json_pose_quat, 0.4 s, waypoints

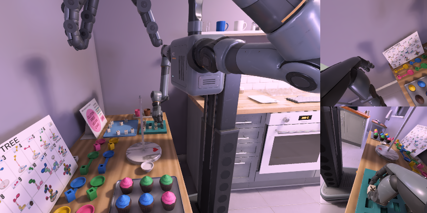R 138 -340 44, -25 6 -97, 48 88 -7, 6, tips 16 30 123, 25 60 125, 6 45 64, -14 43 57. L 391 463 571, 0 0 -100, -100 0 0, 96, tips 17 13 122, 29 -106 123, 6 -107 125, -18 -107 121. Base. Camera 395 752 549, -21 -93 -31, -97 23 -3
{"right": {"position": [0.138, -0.340, 0.044], "rotation": [0.128, -0.249, -0.960, 0.002], "gripper": 0.006, "thumb": [0.016, 0.030, 0.123], "index": [0.025, 0.060, 0.125], "middle": [0.006, 0.045, 0.064], "ring": [-0.014, 0.043, 0.057]}, "left": {"position": [0.391, 0.463, 0.571], "rotation": [0.000, 0.707, -0.707, 0.000], "gripper": 0.096, "thumb": [0.017, 0.013, 0.122], "index": [0.029, -0.106, 0.123], "middle": [0.006, -0.107, 0.125], "ring": [-0.018, -0.107, 0.121]}, "base": [0.000, 0.000, 0.000]}

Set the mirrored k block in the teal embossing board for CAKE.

{"right": {"position": [0.138, -0.340, 0.039], "gripper": 0.000, "thumb": [0.019, 0.039, 0.121], "index": [0.024, 0.051, 0.122], "middle": [0.006, 0.044, 0.065], "ring": [-0.013, 0.043, 0.056]}, "left": {"position": [0.391, 0.464, 0.571]}}
